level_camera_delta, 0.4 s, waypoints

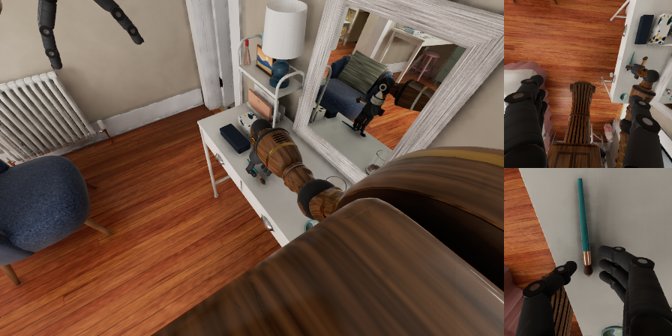R 35 773 610, 1 100 0, 88 -1 47, 34, tips 0 -27 145, 23 25 146, 0 25 147, -23 25 146. L -297 198 464, 0 100 0, 84 0 54, 126, tips 0 76 145, 23 -74 147, 0 -74 147, -23 -74 147. Camera 818, 0 78 63, 100 0 0

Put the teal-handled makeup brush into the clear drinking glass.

R499515499t500501500i500499500m500500500r500500500 L500500500500500500500
